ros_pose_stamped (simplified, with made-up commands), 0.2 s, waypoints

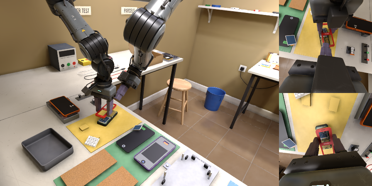R 307 72 54, 0 0 -100, 35 -94 0, 46. L 222 64 83, 72 4 -69, 6 -100 0, 0. Base. Camera 679 599 506, -65 -58 -49, -69 72 8
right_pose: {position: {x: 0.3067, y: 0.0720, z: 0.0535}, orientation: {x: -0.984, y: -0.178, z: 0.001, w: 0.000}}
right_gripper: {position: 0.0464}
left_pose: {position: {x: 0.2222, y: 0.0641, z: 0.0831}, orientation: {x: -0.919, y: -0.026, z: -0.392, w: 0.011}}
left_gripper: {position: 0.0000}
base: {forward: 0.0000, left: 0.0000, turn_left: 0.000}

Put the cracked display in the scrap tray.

right_pose: {position: {x: 0.3063, y: 0.0343, z: 0.0570}, orientation: {x: -0.984, y: -0.179, z: 0.001, w: 0.000}}
right_gripper: {position: 0.0366}
left_pose: {position: {x: 0.2231, y: 0.0632, z: 0.0831}, orientation: {x: -0.921, y: -0.026, z: -0.389, w: 0.011}}
left_gripper: {position: 0.0400}
base: {forward: 0.0000, left: 0.0001, turn_left: 0.000}
